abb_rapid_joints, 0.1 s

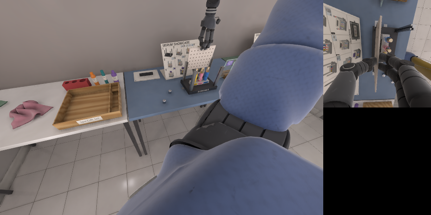R joints -3 134 -28 88 -64 47 -62, 471 -889 297, -6 4 -100, -86 51 7, 0, tips 0 -10 176, 15 11 177, -15 11 177. Torso joints 640. Base. Head -47 48. Camera 107 -66 593, 45 -48 -75, -73 -69 0
MoveAbsJ [-3.4,134.3,-28.2,88.3,-63.5,46.8,-61.8], vmax, fine, tool0;
g_MoveTo 0.0;
Set_thumb [0.0,-9.8,175.8];
Set_index [15.2,10.7,177.4];
Set_middle [-15.2,10.7,177.4];
Set_torso [639.8];
Set_base [0.0,0.0,0.0];
Set_head [-46.7,48.3];

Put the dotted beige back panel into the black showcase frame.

MoveAbsJ [-3.1,131.8,-28.3,89.9,-62.1,43.4,-59.8], vmax, fine, tool0;
Set_thumb [0.0,9.1,166.6];
Set_index [15.2,-4.7,170.7];
Set_middle [-15.2,-4.5,170.9];
